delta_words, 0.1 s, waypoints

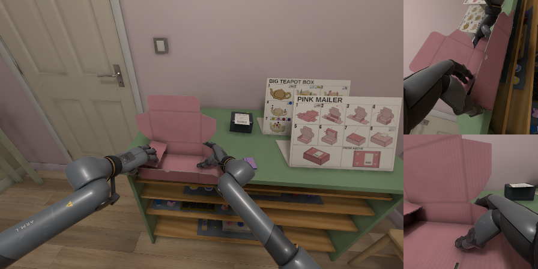R 5 494 544, -68 64 35, 19 -31 93, 72, tips 24 4 124, 28 94 124, 6 92 124, -16 86 121. L -215 453 450, -3 84 54, -72 36 -59, 67, tips 16 -6 124, 27 -90 125, 6 -88 125, -16 -88 121. Base. Camera 1321, 0 57 82, 100 0 0

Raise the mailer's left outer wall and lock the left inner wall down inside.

R down 3 away 2 tipaway 1 tipright 1 open 2t493497499i500498500m500500500r500500500 L right 1 down 1 away 1 tipaway 0 close 1t500500501i500501500m500500500r500500500 B500500500
